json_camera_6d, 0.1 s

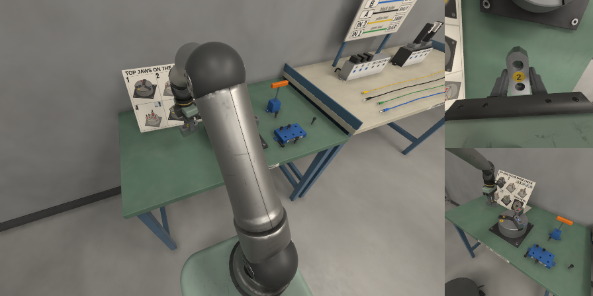R -143 -96 791, 0 64 77, 58 63 -52, 35. Camera 1486, 0 -64 -77
{"arm": {"position": [-0.143, -0.096, 0.791], "rotation": [0.811, -0.448, 0.376, 0.585, 0.627, -0.515], "gripper": 0.035}}

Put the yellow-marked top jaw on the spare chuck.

{"arm": {"position": [-0.080, -0.112, 0.780], "rotation": [0.739, -0.519, 0.430, 0.674, 0.569, -0.471], "gripper": 0.000}}
